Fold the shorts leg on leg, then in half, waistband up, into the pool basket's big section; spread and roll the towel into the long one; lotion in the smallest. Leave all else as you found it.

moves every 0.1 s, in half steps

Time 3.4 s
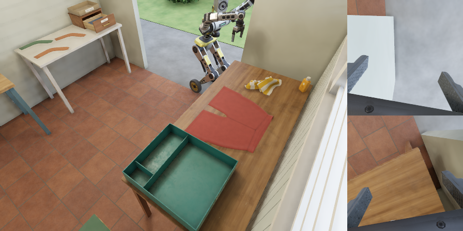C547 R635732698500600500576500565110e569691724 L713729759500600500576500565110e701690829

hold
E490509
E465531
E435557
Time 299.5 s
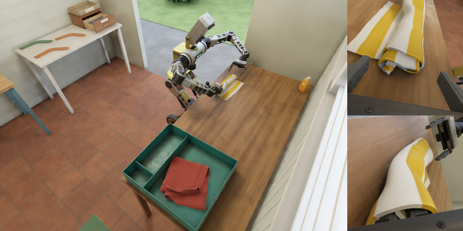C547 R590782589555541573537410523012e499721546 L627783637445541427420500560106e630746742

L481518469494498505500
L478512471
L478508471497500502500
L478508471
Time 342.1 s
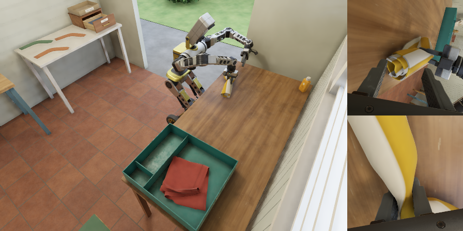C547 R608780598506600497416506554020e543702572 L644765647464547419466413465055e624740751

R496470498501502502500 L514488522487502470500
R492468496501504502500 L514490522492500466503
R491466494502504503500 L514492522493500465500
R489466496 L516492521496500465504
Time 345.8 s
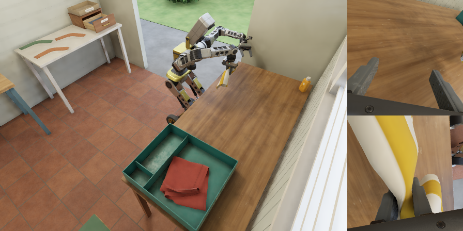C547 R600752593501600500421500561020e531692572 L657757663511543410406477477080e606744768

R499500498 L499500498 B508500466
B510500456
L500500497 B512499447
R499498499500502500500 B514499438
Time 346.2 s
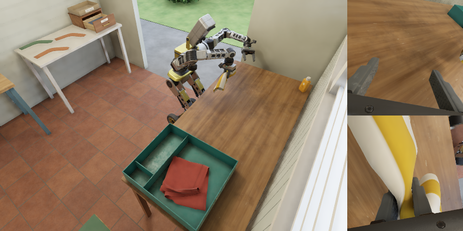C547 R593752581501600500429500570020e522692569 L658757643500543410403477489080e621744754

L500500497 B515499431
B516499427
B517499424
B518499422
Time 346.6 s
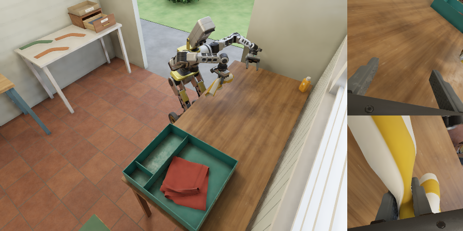C547 R577751563501600500446500584020e505692567 L654757609480543412403477510080e642744725

B517499422
B517498424
B516498428
R500500500 B515499433
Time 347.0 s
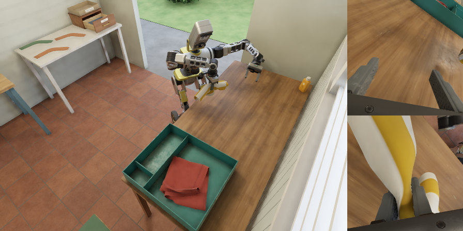C547 R557752548501600500466500594020e487692568 L643757575461543419408477532080e657744691

B513500440
B511500449
B509499459
L502500502 B507499470
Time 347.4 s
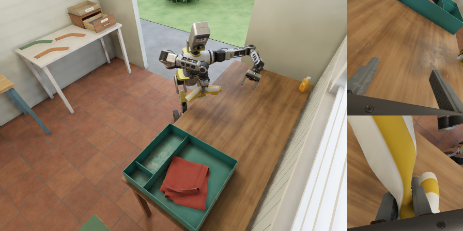C547 R541752541501600500481500598020e476692571 L630757554448543426414477546080e663744666

R502500500 B504500481
L502500502
L502500502
hold
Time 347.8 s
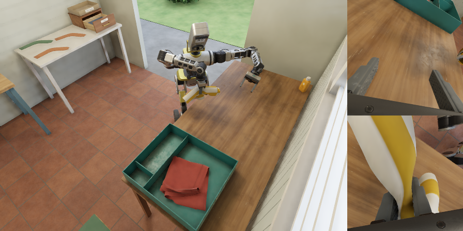C547 R538752539501600500485500599020e473692572 L627757550446543428416477549080e663744661

hold
hold
hold
hold
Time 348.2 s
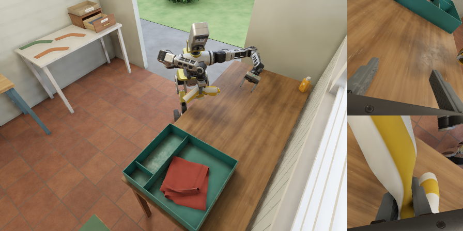C547 R538752539501600500485500599020e473692572 L627757550446543427416477549080e663744662

hold
hold
hold
hold
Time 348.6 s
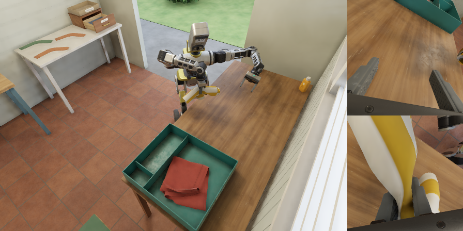C547 R538752539501600500485500599020e473692572 L627757550446543427416477549080e663744661

hold
hold
hold
hold
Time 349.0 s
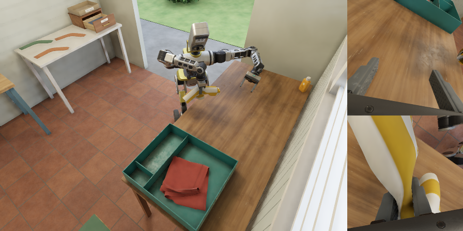C547 R538752539501600500485500599020e473692572 L627757550446543427416477549080e663744661

hold
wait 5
L536500501498486498500
L570498502497474493503
L587498503495468491500
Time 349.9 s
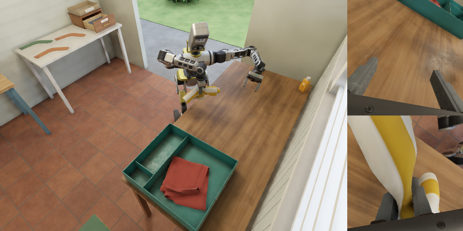C547 R538752539501600500485500599020e473692572 L637756551457543421410480538083e662744665

L587498501495468491500
L585498502495468493500
L584500504495468493500
L586498505495468491500e491506519
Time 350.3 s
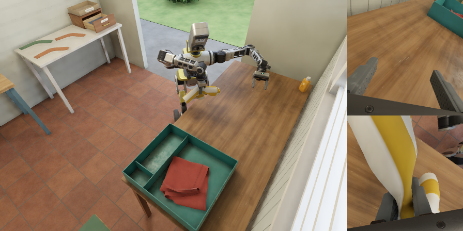C547 R538752539501600500485500599020e473692572 L653756551476542412403485519083e660744671

L586498505495468491503
L586498505495468493500
L586500506497466493500
L585498516497466493500
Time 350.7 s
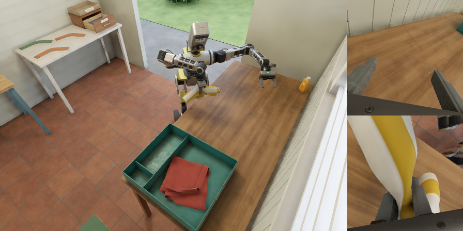C547 R538752539501600500485500599020e473692572 L672756552501540408400491496086e659744673

L585502529499464494500
L586504535501464496500e491500521
L584502536501464496503
L584502536501464496500
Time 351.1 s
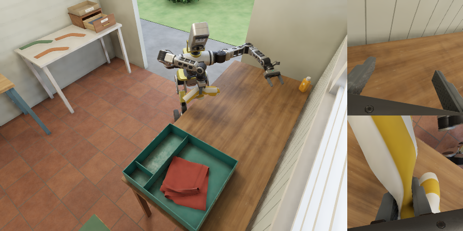C547 R538752539501600500485500599020e473692572 L690757559526539412405495470089e658743677

L584502536501464496500
L584504536503464496500
L583504538503464494500
L583502538501464494500e501512496
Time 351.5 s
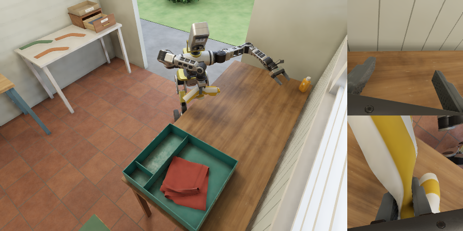C547 R538752539501600500485500599020e473692572 L710757568552538424418499443089e657743678

L581502538501466496500
L573506539500466498500
L567510542500468498500
L562508543500468500500
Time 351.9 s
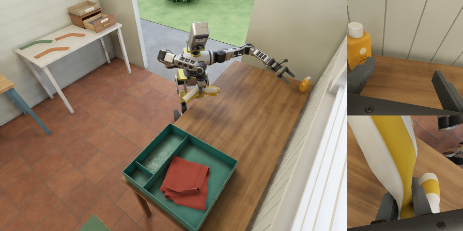C547 R538752539501600500485500599020e473692572 L726759577570538439434500425089e658744676

L562508545500468500503
L560510545500468500500
L560510545500468500500
L560510545500468500500
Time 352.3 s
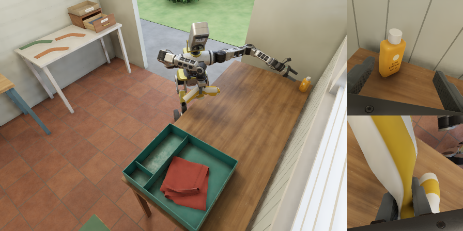C547 R538752539501600500485500599020e473692572 L738760585581538455451500413092e659744674

L556510543500472498500
L534506527500482500500
L511502510
hold
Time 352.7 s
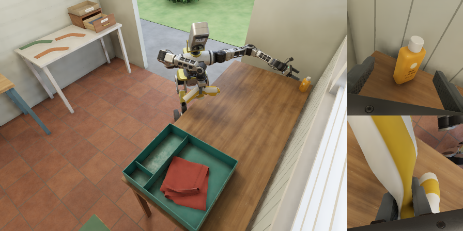C547 R538752539501600500485500599020e473692572 L745762591586538466464499407092e660744671

hold
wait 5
L503504490500492500500
L505506480502486500497
L506508475502484500500
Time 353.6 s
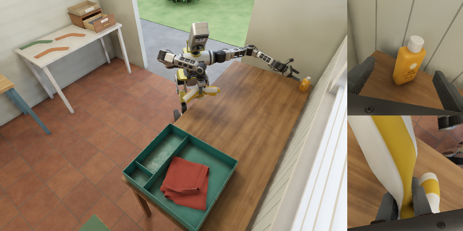C547 R538752539501600500485500599020e473692572 L746762589588538471469500405089e661744668

L505508477500482500500
L505508477500482500500
L505508477502482502500
L513508482502482502500
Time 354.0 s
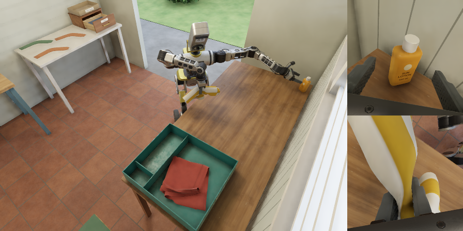C547 R538752539501600500485500599020e473692572 L747764584591539483482500402089e664742658

L520510489500482502496
L525510494500482502500
L525510494500482502495
L524510491500482500500
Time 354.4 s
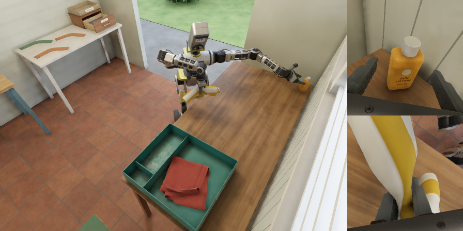C547 R538752539501600500485500599020e473692572 L752766582591540496495500400084e665741647

L524512491500482500497
L525512496500484502500
L526512502500488500500
L526510504500492500500
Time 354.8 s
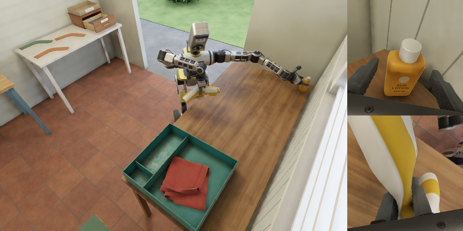C547 R538752539501600500485500599020e473692572 L757768581591541505506500400081e665741636

L526512502500492500495
L526512502500490500500
L524512501500492500500
L514506500500496500500
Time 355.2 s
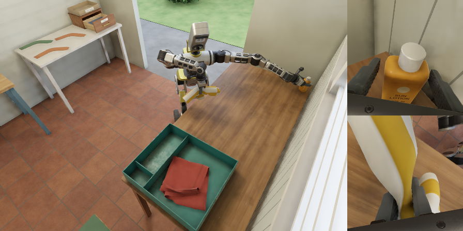C547 R538752539501600500485500599020e473692572 L763771582591541512513500401076e663742626

hold
hold
hold
hold
L500500500500500500495
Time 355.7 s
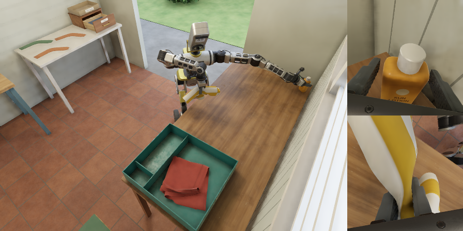C547 R538752539501600500485500599020e473692572 L764772582591540513514500401075e663742625

hold
L500500500500500500495
hold
L500500500500500500495
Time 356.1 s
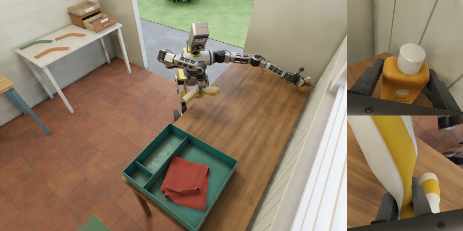C547 R538752539501600500485500599020e473692572 L764772582591540513514500401061e663742625

hold
L500500500500500500495
hold
L500500500500500500495
L500500500500500500504
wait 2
R496496501 L494488499500502500500
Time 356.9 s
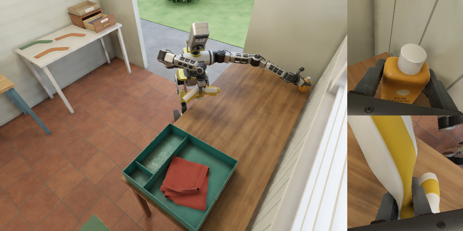C547 R538752539501600500485500599020e473692572 L764772582591540513514500401060e663742625

R492492501 L486478498500504500500
R488488500500502500500 L484470500500506500500
R488490500 L484470498500506500500
R490490501 L484472498500506500500
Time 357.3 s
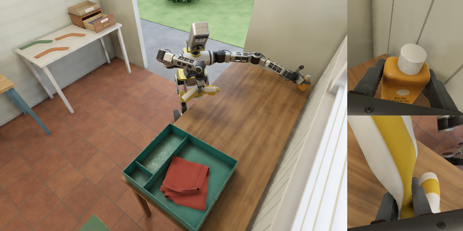C547 R536750539501600500485500599020e472691573 L761766581591541509510500400060e664740631

R490490501500502502500 L480472497500508500500
R488490500 L469474491500516500500
R488492500 L456476483500524500500
R488492502 L450478481500528500500
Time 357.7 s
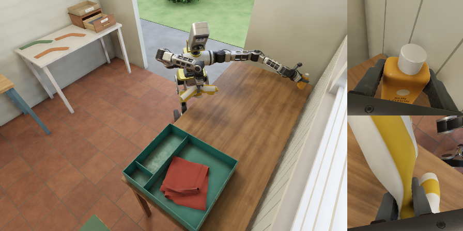C547 R533748540500600500485500599020e470691574 L754761579591541499498500400060e665740641

R490490503 L451478479500530500500
R490488501 L449478478500532500500
R490490501 L449478478498530500500
R488490500 L449476478498530500500
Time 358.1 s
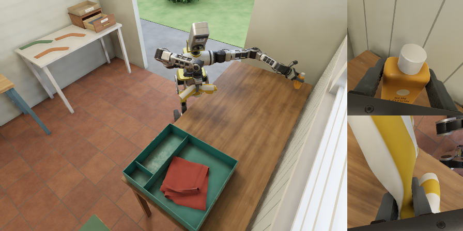C547 R531746540500600500485500599020e468690575 L743756575589541478476500403060e665741652

R488490500 L447476478500530500500e493512537
R490490501 L446478480500530500500e491514533
R490490501 L448478480500530500500e491514531
R490490501 L448478480500530500500
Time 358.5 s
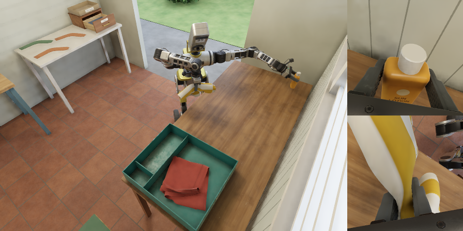C547 R529744540500600500485500599020e466690576 L732752571582541459455500411060e664743660

R488492500 L446478480500530500500
R488490500 L444478480500530500500
R490490501 L444478480500530500500
R490490501 L441482477500530500500
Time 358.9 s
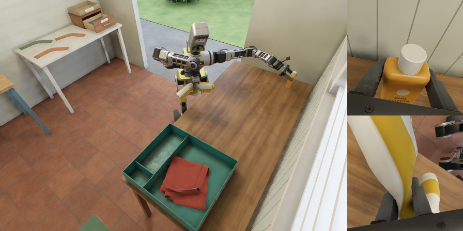C547 R526742540500600500485500599020e464690577 L720747566570541442436500423060e662745665

R490492501 L437488477500530500500
R490492501 L431488476500532500500
R490492501 L431490476500532500500e497508510
R490492501 L431490476500532500500e497508506
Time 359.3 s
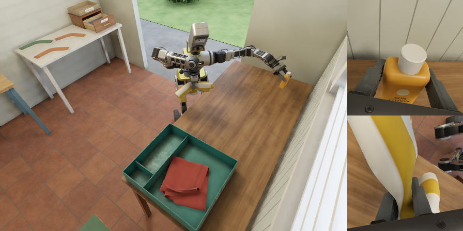C547 R524740540500600500485500599020e463690578 L705745561555541427420500440060e661746668

R492492501 L433488476500532500500e497508506
R492492501 L430488478498532500500
R490492501 L430490478498530500500
R490492501 L430490478500530500500
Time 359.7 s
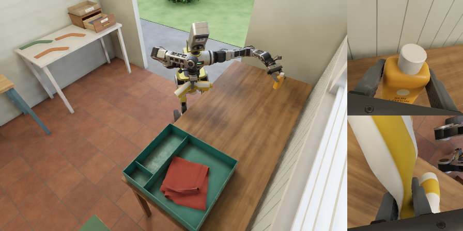C547 R522739540500600500485500599020e461689578 L690743556537540416408500460060e661747669

R490490501 L430488478500532500500
R490490501 L430490478500532500500
R490492501 L430490478500530500500
R492492501 L428488479500530500500
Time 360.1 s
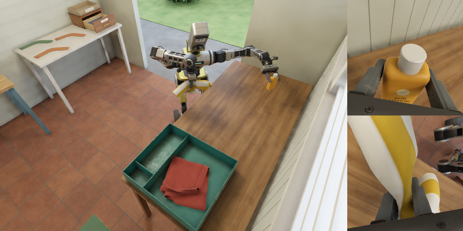C547 R520737540500600500485500599020e460689579 L677741552519541411402500480060e662746667

R492492501 L428488481500532500500
R490492501 L421492488500530500500e504502486
R490492501 L414496495500528500500e503504492
R492492501 L409496497500526500500e503500494
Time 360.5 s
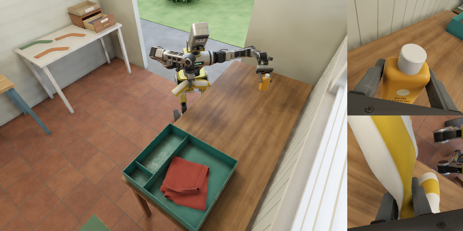C547 R518735540500600500485500599020e459689580 L658739548496541409400500504060e662745665

R492490501 L409496499500526500500e502498488
R490492501 L409498499500528500500
R490494501500502500500 L409496499500528500500
R492494501 L409498499500526500500
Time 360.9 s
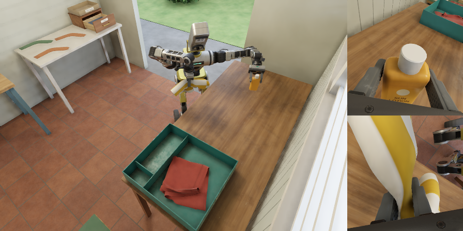C547 R516734541500600500485500599020e457689581 L638738548478541411403500524060e663744662

R492492501 L409498501500526500500
R492492501 L409498501500528502500
R492492501 L415496500500526502500
R494494499 L447498500500516500500
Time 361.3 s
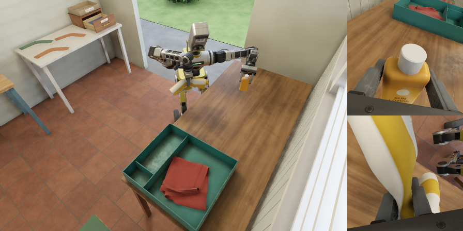C547 R515732541500600500485500599020e456689581 L619738548461541417410500543060e664742656

L482498501
L500498502
hold
hold
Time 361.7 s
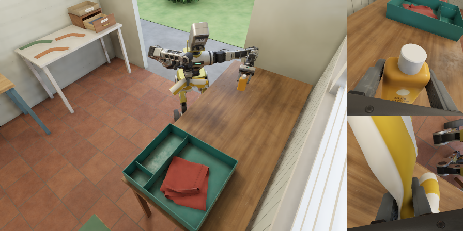C547 R514732541500600500485500599020e456689581 L617738548459541418411500545060e664741656

hold
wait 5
B499500496
B499500487
B498500476
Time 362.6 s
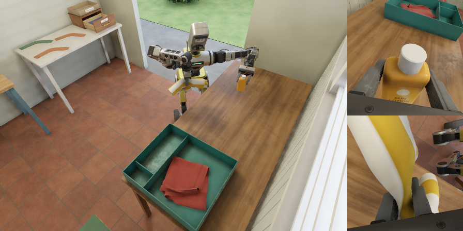C547 R512732542500600500488500599020e455689583 L614738547457541419412500547060e665741654

R498500500 B497500466
L498498500 B496500457
L498498500 B495500449
B494500441
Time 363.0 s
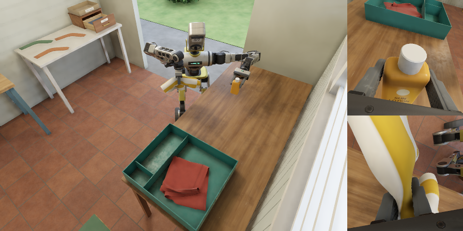C547 R497732547500600500502500600020e447689595 L599738538446541426419500559060e664741639

L498500500 B494501434
R498498502 B493501429
R498500500500502500504 B493501425
B493500422
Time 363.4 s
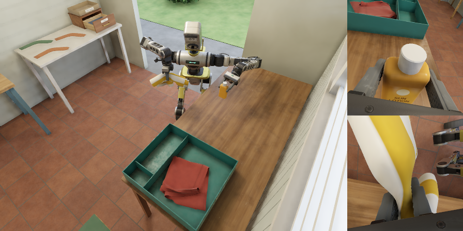C547 R476732561500600500523500597019e438689617 L574738530432541439434500575060e659741615

R500500500 L500498500 B493500420
B492500419
R501498502 B492501420
B493501423
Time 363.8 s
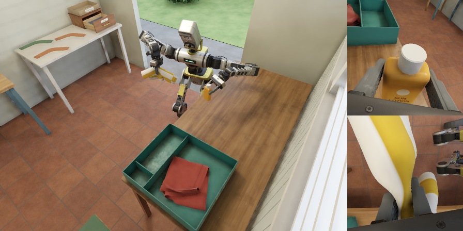C547 R456732581500600500546500589019e433689645 L544738527419541458454500589060e647741589

B494501427
B494500432
B494500438
B494500445
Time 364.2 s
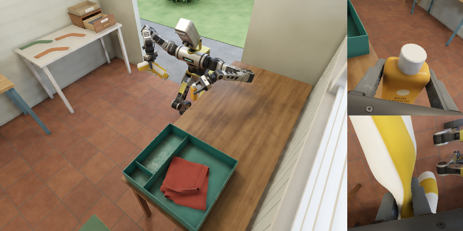C547 R444732601500600500563500578019e434689669 L519738530412541475472500596060e632741569

R502500499 B495500452
B497500461
L503500500 B498500471
B498500482
